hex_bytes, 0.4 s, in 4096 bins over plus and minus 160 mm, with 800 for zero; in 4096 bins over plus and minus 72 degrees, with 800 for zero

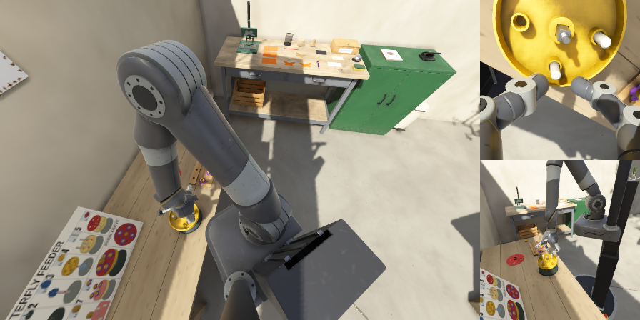R -246 799 218, -3 100 9, -39 -9 91, 22, tips 0 -24 175, 30 121 160, 0 21 178, -30 114 166. Base. Camera 943, 0 84 53, 100 0 0

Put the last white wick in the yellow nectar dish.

6CFB08829815818687D818008008008008097F4800800800800800800800800800
